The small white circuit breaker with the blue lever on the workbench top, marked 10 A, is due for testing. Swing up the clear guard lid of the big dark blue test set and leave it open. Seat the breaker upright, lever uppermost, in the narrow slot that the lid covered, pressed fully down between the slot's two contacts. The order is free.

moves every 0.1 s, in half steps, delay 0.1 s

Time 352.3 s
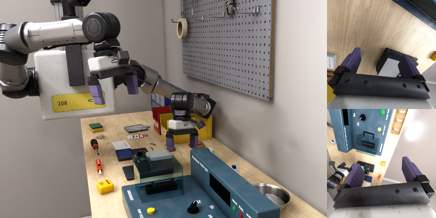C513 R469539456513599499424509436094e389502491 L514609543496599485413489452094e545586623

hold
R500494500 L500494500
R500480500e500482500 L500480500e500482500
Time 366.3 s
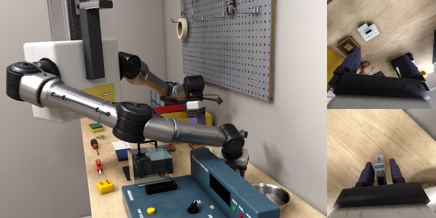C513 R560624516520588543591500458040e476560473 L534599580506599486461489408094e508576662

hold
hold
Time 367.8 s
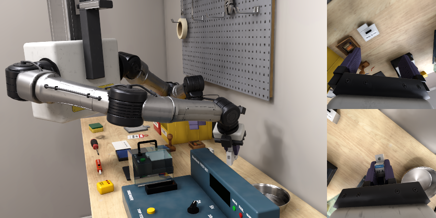C513 R556597513525588541586499450017e473540455 L534599580506599486461489408094e508576662

R452406469500522500500
R444414463500524502500
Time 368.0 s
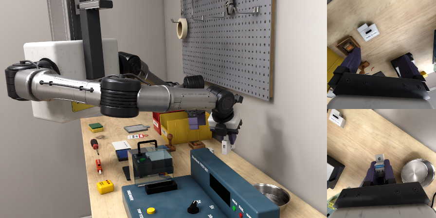C513 R551586511528587540582499443017e469531448 L534599580506599486461489408094e508576662

R433430455500526502500
R423444451500528502500
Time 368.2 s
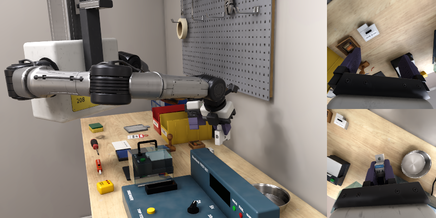C513 R545578506531588537577499436017e463523441 L534599580506599486461489408094e508576662

R415464447500530500500
R411486445500532500500
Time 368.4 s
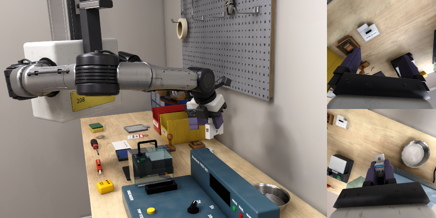C513 R537572501535588533570499428017e456517433 L534599580506599486461489409094e508576662

R409510445502532500500
R409528447502530502500e425486447
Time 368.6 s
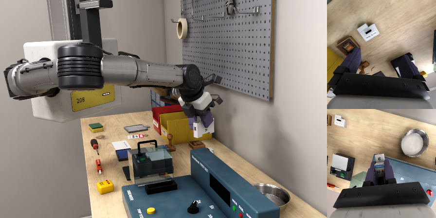C513 R527571495539587529561499420017e447515427 L534599580506599486461489409094e508576662

R413546451500528502500
R419558453500528502500
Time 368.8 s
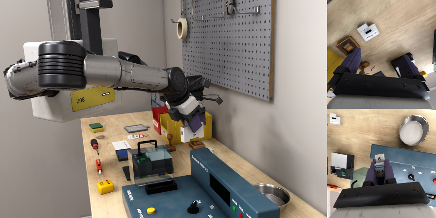C513 R518575490542587525552500414017e440514422 L534599580506599486461489408094e508576662

R425570461500526500500
R430576467500524500500
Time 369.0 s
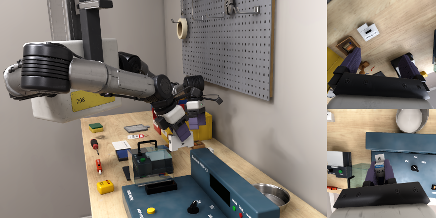C513 R509582485544587521543500410017e434519418 L534599580506599486461489409094e508576662

R438580475500524502500
R448578483500520502500e472560484
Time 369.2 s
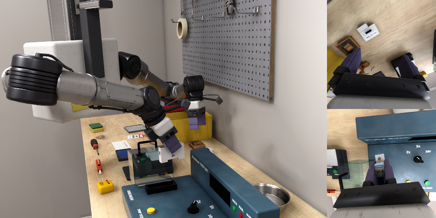C513 R502590482546587517535500406017e429525415 L534599580506599486461489408094e508576662

R466564492500512500500e486546490
R480544500500506500500
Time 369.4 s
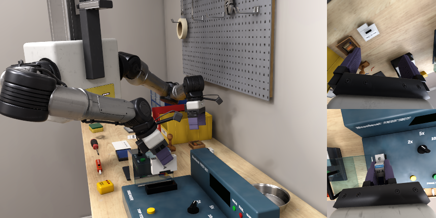C513 R497598480546588514528500404017e428531414 L534599580506599486461489408094e508576662

R492520502
hold
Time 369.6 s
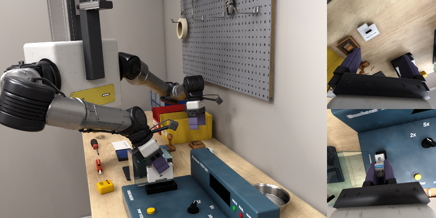C513 R495602481546588513527500404017e427533414 L534599580506599486461489408094e508576662

R500500500
hold
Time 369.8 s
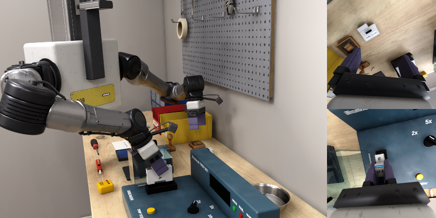C513 R495602481546588513527500404017e427533414 L534599580506599486461489408094e508576662

hold
R502502500
R504508500498500500500
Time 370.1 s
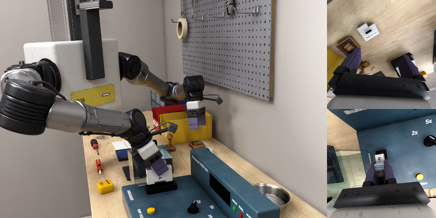C513 R495603481546588513527500404017e427533414 L534599580506599486461489408094e508576662

R504510502
R502512502
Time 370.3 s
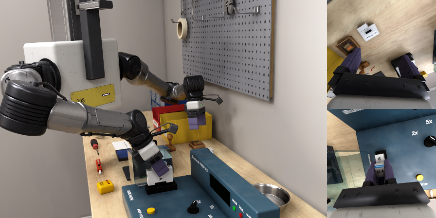C513 R496604481546588512527499404017e428534414 L534599580506599486461489408094e508576662

R500512500
R500512500
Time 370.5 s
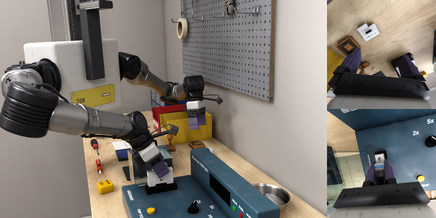C513 R496605481546588512527499404017e428535414 L534599580506599486461489408094e508576662

R500510500
R500510500
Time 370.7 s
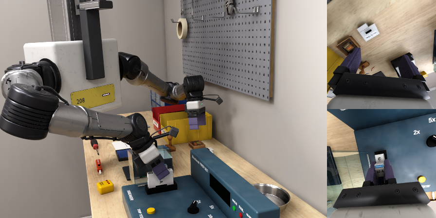C513 R496606481546588512527499404017e429536414 L534599580506599486461489408094e508576662

R500510500
R500512500
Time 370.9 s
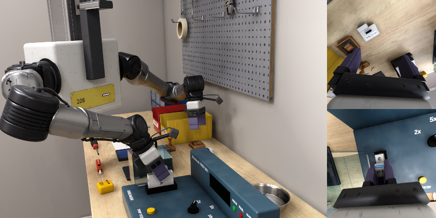C513 R496607481546588512527499404017e429537414 L534599580506599486461489408094e508576662

R500512500
R500512500
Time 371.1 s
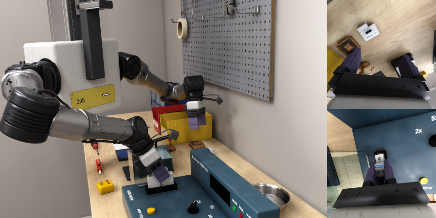C513 R496609481546588512527499404017e429538414 L534599580506599486461489408094e508576662

R500510500
R500510500
